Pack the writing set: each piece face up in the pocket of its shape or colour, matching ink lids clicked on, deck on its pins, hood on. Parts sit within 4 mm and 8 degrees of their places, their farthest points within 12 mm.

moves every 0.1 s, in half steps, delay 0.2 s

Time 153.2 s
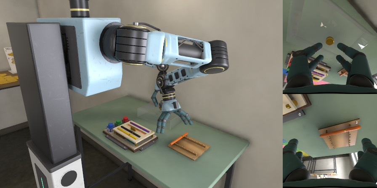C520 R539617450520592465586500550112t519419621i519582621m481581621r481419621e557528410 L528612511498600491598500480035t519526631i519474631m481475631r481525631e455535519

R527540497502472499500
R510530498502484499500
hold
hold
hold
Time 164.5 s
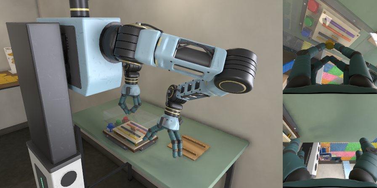C520 R519619416471592472570500428112t519422623i519578624m481578624r481422624e557530370 L485601463492599489596504472017t518516630i519483631m481494627r481505627e443532529

hold
hold
R496498502
hold
hold
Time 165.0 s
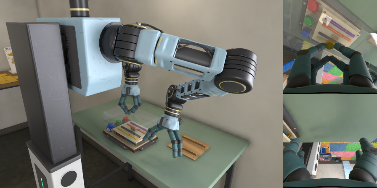C520 R519619416471592472570500428112t519422623i519578624m481578624r481422624e557530370 L485601463492599488596505472017t518516630i519483631m481494627r481505627e443532529

hold
L497512499502500504500
L497526499504500505500
L497538499
L497540499
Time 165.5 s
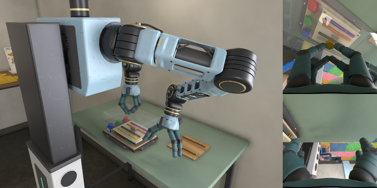C520 R518619416471592472570500428112t519422623i519578624m481578624r481422624e557530370 L485601463492599489596505472017t518516630i519483631m481494627r481505627e443532529

L496538500
L496532502500500500500
L496526502
L498518501
L497512499
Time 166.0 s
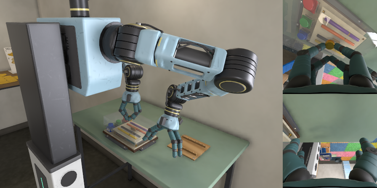C520 R518619416471592472570500428112t519422623i519578624m481578624r481422624e557530370 L484611463489599490596508472017t518516630i519483631m481494627r481505627e444537526

L495506498t500485494i501527486
L491504499
L487502499
L487502499501500497500
L490504498503500497500
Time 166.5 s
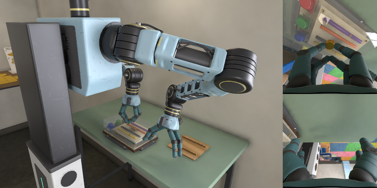C520 R518619416471592472570500428112t519422623i519578624m481578624r481422624e557530370 L484613463489599490596508472017t518516630i519483631m481494627r481505627e444538526

L494504496502500495500
L496506495504500494500
L497504497503500492500
L495504498
L496502500
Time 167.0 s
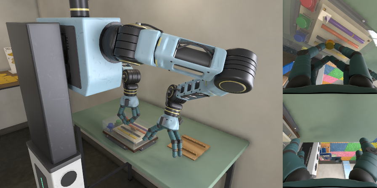C520 R518619416471592472570500428112t519422623i519578624m481578624r481422624e557530370 L483615463492599491596505472017t518516630i519483631m481494627r481505627e443538526

L496500500501500497500
hold
hold
hold
Lt500489496i501521491m500510495r500490495
